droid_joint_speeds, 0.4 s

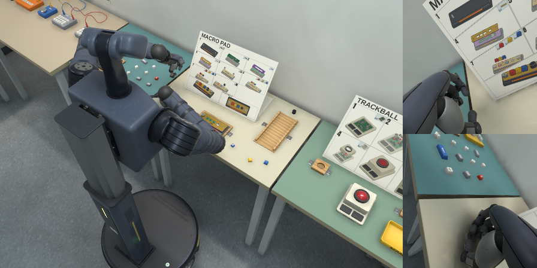R joints 38 2 -75 96 15 -73 39, 403 167 -4, 0 0 -100, 73 68 0, 4, tips 17 32 106, 18 59 107, 6 43 72, -10 40 64, -21 39 58. L joints 71 50 -84 116 39 -79 79, 537 189 113, 0 0 -100, -99 -15 0, 17, tips 17 -24 106, 17 -70 108, 6 -43 74, -10 -40 66, -21 -39 59. Torso joints 698. Base. Camera -413 -671 1236, 50 37 -78, 59 -80 -1

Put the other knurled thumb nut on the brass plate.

[0.01, 0.00, 0.01, 0.02, 0.01, -0.03, 0.00, 1.00, 0.000, 0.006, 0.000, -0.001, -0.008, 0.000, 0.000, 0.000, -0.007, 0.000, 0.001, -0.004, 0.000, 0.003, -0.004, 0.00, 0.00, 0.00, 0.00, 0.00, 0.00, 0.00, 0.82, 0.000, 0.000, 0.000, 0.000, 0.000, 0.000, 0.000, 0.000, 0.000, 0.000, 0.000, 0.000, 0.000, 0.000, 0.000, 0.000, 0.000, 0.000, 0.000]
